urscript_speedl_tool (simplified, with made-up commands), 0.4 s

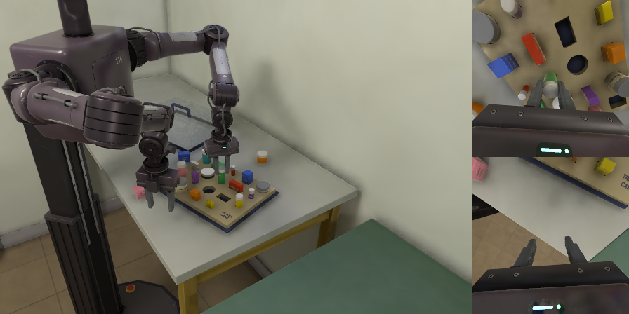R -210 669 842, 0 100 0, 97 0 -23, 53. L -39 697 1077, 0 100 0, -95 0 -32, 26. Base. Camera 771, 1 51 86, 100 -2 0

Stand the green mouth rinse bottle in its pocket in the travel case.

right: speedl(in_tool([0.000, -0.001, 0.000, 0.00, 0.00, 0.00]), a=5)
right: rq_move(131)
left: speedl(in_tool([0.000, 0.002, 0.033, 0.01, 0.00, 0.00]), a=5)
left: rq_move(205)
set_base([0.000, 0.000, 0.000])
